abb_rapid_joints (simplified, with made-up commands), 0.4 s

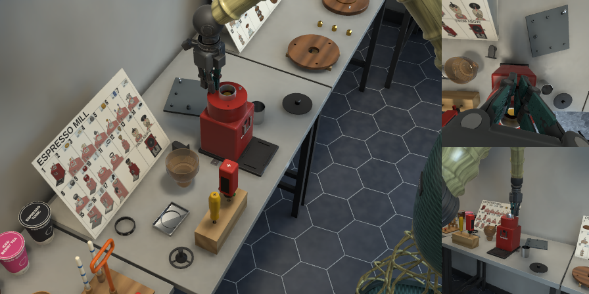R joints 140 13 6 94 -20 -48 39, 801 -293 246, 0 -1 -100, -49 -87 1, 8. Torso joints 642. Base. Camera 485 972 1452, 14 -64 -75, -98 -21 0
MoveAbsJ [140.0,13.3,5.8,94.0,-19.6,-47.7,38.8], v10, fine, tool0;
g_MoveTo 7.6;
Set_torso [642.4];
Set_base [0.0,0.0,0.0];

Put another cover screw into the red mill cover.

MoveAbsJ [139.9,13.3,5.9,93.9,-19.8,-47.7,38.5], v10, fine, tool0;
g_MoveTo 22.9;
Set_base [0.1,0.0,0.0];
